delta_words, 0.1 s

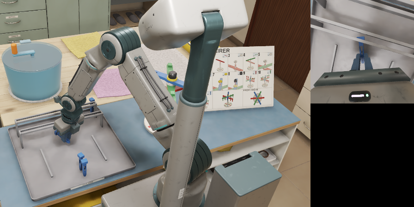R -249 1037 1094, -19 97 14, 64 1 77, 12. Base. Camera 1901, 6 60 80, 99 -10 0

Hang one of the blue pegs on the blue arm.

R right 13 up 10 near 11 tipaway 0 close 12 B500500500
